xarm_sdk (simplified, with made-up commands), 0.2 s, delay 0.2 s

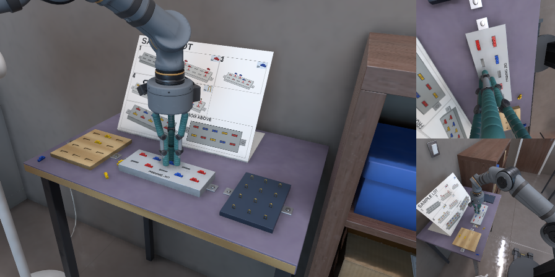R 653 -225 34, 0 0 -100, -86 -51 0, 15. Base. Camera 88 -580 441, 81 37 -46, 43 -90 4
arm.set_servo_cartesian([652.5, -225.4, 33.7, 179.9, -0.2, -59.6])
arm.set_gripper_position(103)
base.move(0.0, 0.0, 0.0)

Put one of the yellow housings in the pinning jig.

arm.set_servo_cartesian([653.0, -213.1, 51.9, 179.9, -0.2, -59.6])
arm.set_gripper_position(176)
base.move(0.0, 0.2, 0.0)
